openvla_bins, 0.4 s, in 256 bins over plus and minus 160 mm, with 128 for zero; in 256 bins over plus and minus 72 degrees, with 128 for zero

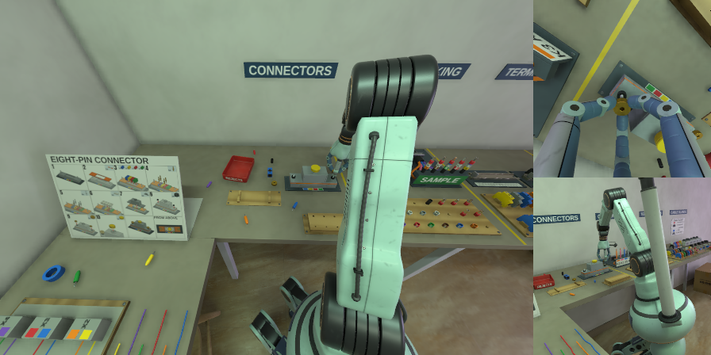R 296 -30 765, 0 71 70, -100 6 -6, 20, tips 0 -18 145, 16 8 145, -16 9 145. Base. Head -45 45. Camera 609, 0 -71 -71

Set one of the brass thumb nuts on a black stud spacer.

128 129 130 128 128 128 9 128 128 128 128 128 128 128 128 128 128 128 128 128 128
